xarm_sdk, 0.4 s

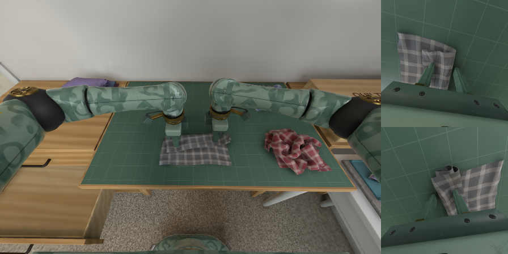R 509 -96 816, 0 0 -100, -100 1 0, 40. L 489 55 816, -1 0 -100, 100 -1 -1, 46. Base. Head 0 52. Camera 176 0 1282, 62 0 -78, 0 -100 0
right.set_servo_cartesian([509.2, -96.2, 815.9, -179.9, 0.2, -90.4])
right.set_gripper_position(307)
left.set_servo_cartesian([489.0, 55.2, 815.5, -179.7, -0.1, 89.6])
left.set_gripper_position(356)
base.move(0.0, 0.0, 0.0)
head.move(0.1, 51.6)

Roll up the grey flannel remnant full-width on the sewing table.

right.set_servo_cartesian([509.3, -96.8, 812.3, -179.7, 0.2, -90.4])
right.set_gripper_position(254)
left.set_servo_cartesian([489.0, 55.5, 811.1, -180.2, -0.1, 89.6])
left.set_gripper_position(286)
base.move(-0.1, 0.0, 0.0)
head.move(0.1, 51.7)
